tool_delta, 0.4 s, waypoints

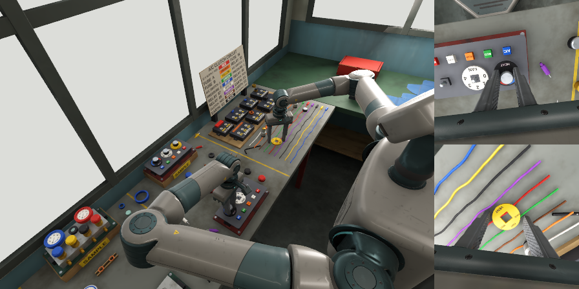R 254 895 961, 0 100 -1, -100 0 -9, 68. L -11 844 522, 0 100 0, -59 0 -80, 27. Camera 907, -5 69 73, 100 7 0

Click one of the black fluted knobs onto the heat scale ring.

R501499499500499500500 L501500497500500500473
